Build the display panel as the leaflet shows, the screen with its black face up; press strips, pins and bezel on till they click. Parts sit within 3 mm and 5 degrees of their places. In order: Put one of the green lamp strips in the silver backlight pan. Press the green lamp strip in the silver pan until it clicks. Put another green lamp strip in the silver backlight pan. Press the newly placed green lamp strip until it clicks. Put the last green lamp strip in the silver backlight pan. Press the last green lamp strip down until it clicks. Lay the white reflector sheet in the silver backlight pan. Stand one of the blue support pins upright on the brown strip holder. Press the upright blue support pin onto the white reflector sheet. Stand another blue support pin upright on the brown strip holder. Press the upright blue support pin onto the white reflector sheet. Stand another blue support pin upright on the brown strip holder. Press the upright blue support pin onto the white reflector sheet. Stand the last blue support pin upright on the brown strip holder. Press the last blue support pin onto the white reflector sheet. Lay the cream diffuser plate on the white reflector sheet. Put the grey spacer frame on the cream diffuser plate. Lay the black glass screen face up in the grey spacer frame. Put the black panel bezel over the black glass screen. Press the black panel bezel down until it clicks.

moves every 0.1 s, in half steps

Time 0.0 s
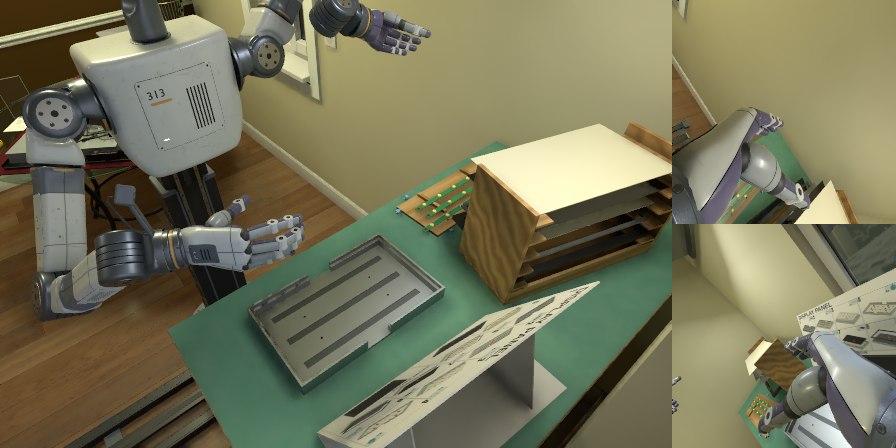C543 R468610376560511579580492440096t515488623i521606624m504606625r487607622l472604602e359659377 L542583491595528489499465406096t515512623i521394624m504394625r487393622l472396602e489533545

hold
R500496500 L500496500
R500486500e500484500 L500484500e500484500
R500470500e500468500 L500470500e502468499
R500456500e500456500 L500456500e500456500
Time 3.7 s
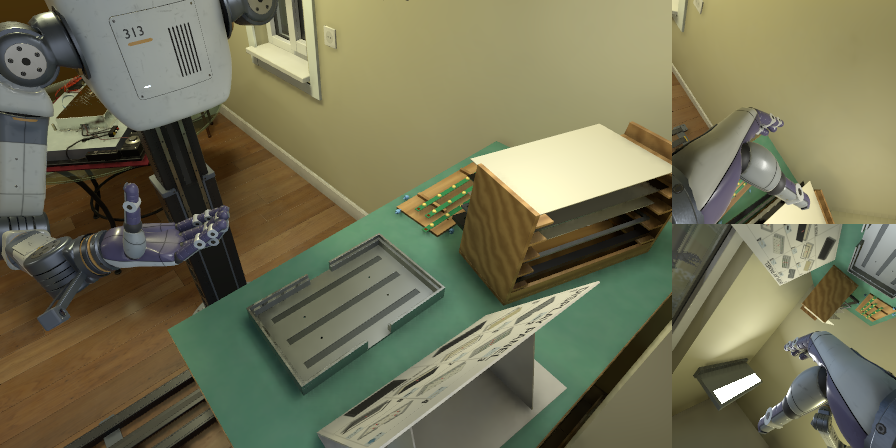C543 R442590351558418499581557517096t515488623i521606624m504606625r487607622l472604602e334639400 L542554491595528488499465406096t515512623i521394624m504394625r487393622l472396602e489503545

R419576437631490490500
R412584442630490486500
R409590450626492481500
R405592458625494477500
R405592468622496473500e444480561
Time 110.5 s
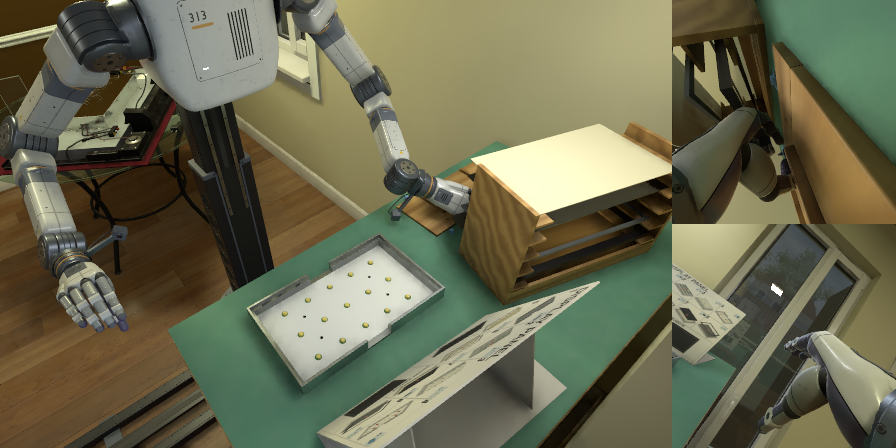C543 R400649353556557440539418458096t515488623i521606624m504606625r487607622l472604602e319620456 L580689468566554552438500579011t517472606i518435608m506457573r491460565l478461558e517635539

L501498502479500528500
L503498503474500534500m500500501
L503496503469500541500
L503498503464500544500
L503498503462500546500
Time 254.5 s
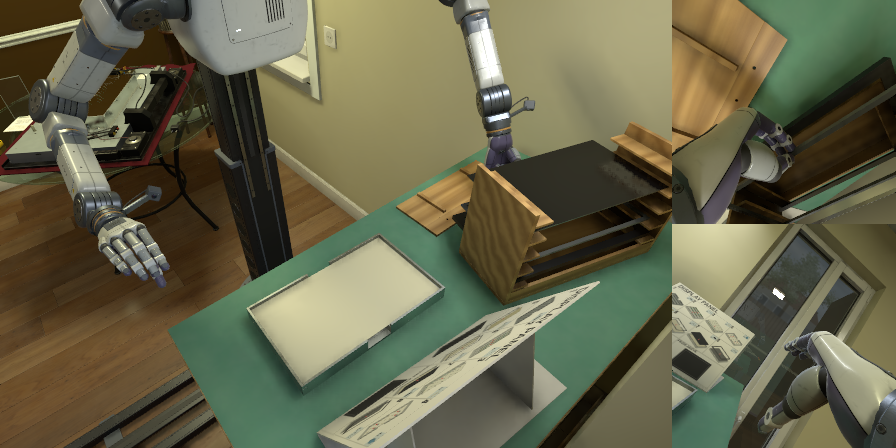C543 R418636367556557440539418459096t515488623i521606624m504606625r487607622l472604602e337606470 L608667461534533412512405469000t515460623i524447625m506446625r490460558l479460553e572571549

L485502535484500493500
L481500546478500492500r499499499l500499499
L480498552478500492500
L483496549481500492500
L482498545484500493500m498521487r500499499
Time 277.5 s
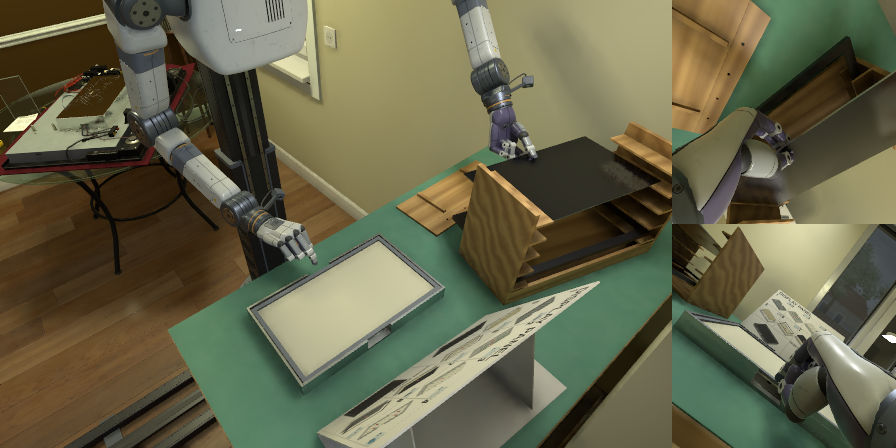C543 R477680414556571457556430457000t521544580i517548625m506543574r490540566l477539560e377629489 L608645460536510407504400491000t515457624i523446625m507446625r490457556l478458551e570564561

R482486509 L489498532484500493500
R480484498499502498500 L491496530487500493500
R477484490 L491496528485500494500
R474482487497502497500 L490496526486500496500
R472482484 L489498527486500496500
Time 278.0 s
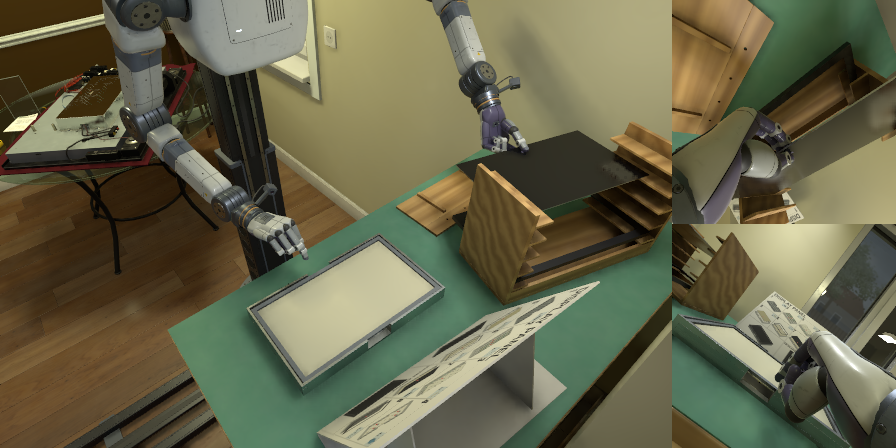C543 R472676414556570456555429457000t521544580i517548625m506543574r490540566l477539560e372627490 L605645467536497407500400503000t515457624i523447625m507447625r490457556l478458551e562574574

R473480483497502497500 L490494526488500494500
R472480481 L489498532488500494500
R469478481497502497500 L488496536485500494500
R467476478497504497500 L487498538485500494500
R462472474497504497500 L485496545485498494500
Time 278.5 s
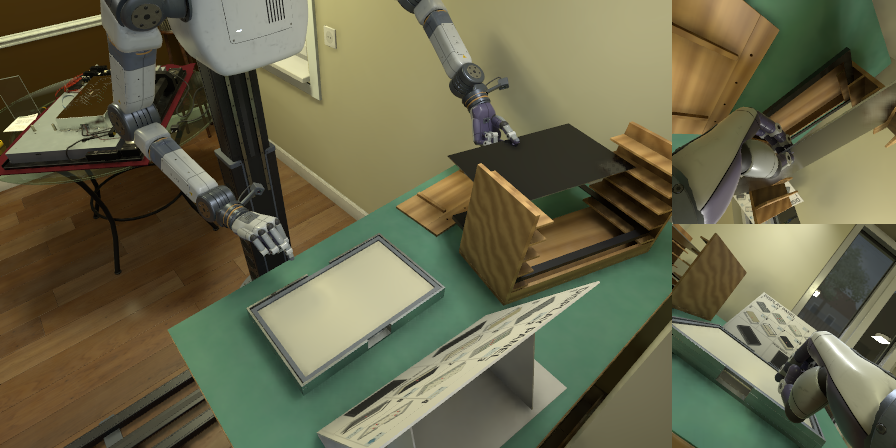C543 R464670409557568453553427457000t521544580i517548625m506543574r490540566l477539560e366625489 L602644475535486407495401514000t515458624i523447624m507447625r490457556l478458551e550585585

R451464468497504497500 L481494556488498494500e418548551
R440458461496504495500 L474496570489498496500e410540554
R436456456496504495500 L469496573492500496500
R437456453496506495500 L462500561
R440456451496506495500 L445516531495500497500
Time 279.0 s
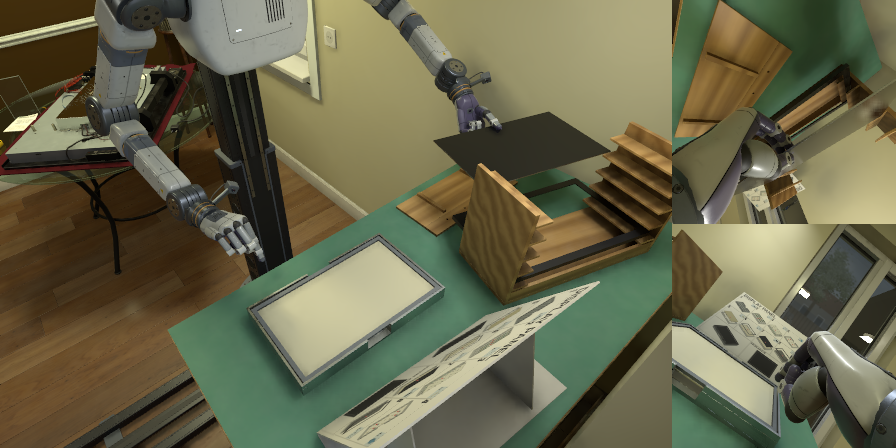C543 R450660399557565450549424457000t521544580i517548625m506543574r490540566l477539560e355619485 L595644492535479409493402520000t515458624i523447624m507447625r490457556l478458551e532591598

R442458447496506495500 L430532500
R442458444496504498500 L422542480
R442460444496504498500 L419542473496498498500
R444458443495506497500 L415540471
R443458445496506495500 L412534471497496500500t506459475i496519490
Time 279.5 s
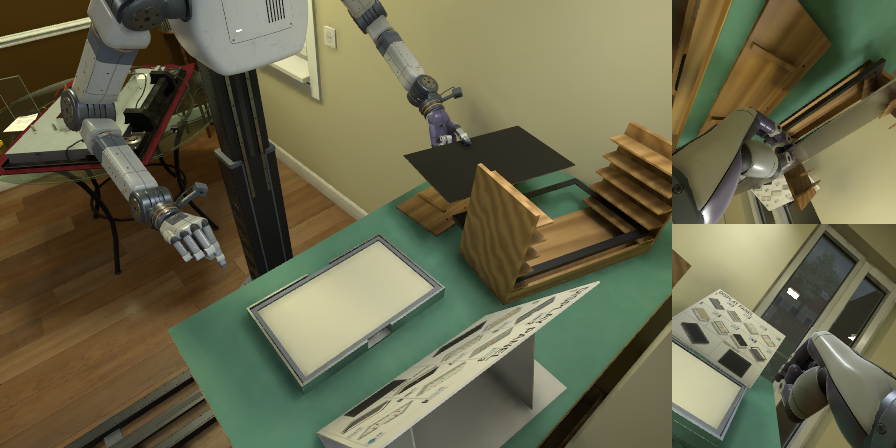C543 R435649385557561445545421458000t521544580i517548625m506543574r490540566l477539560e345613478 L576654489536477410492403521000t515459624i523447624m507447625r490457556l478458551e516602598

R443458445496506495500 L410526467497492500500
R443458445 L406518463497488500500
R445460444497504497500 L402508458499484498500
R449462449497504497500 L400502455499482498500
R459470459497504497500 L400498452497482500500
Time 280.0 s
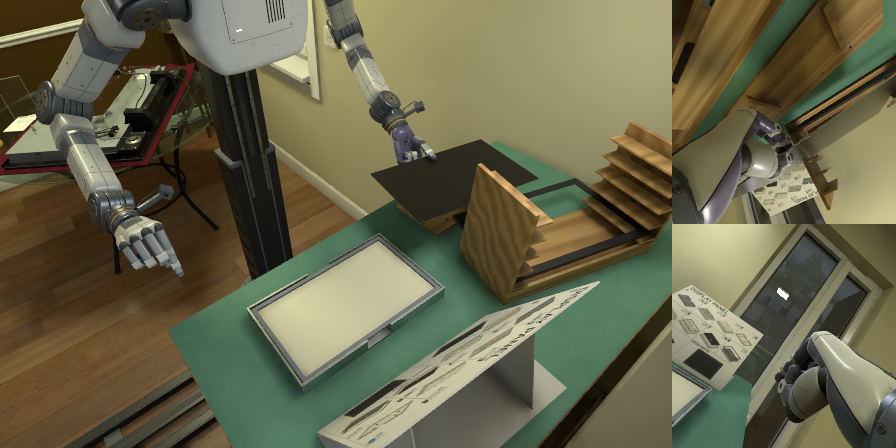C543 R421638371557558442541419458000t521544580i517548625m506543574r490540566l477539560e338607471 L552659480546477414490403520000t515458624i522447624m507447625r490457556l478458551e498613594

R473480473496504498500 L404496451497482500500e386540453
R487490487 L407498449499484498500e380536443
L411500443499486498500e394530439
L415500435497488500500e428526440
L418498430496490498500e462526443
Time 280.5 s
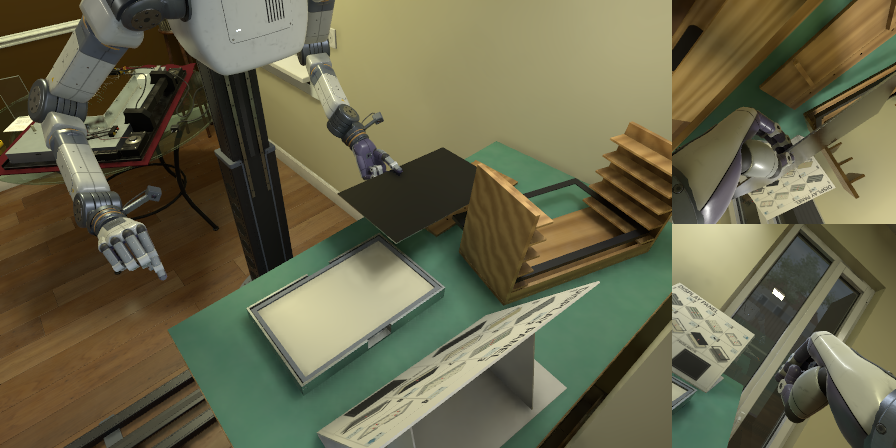C543 R418635367556557440539418459000t521544580i517548625m506543574r490540566l477539560e337605469 L529659466558477422487403519000t515458624i522447624m507447625r490457556l478458551e473621581

L420498429497490497500e488530443
L421500430499490498500e505532442
L422500429497492500500e515534436
L422500429497492500500e522534428
L424500428499492498500e526534420
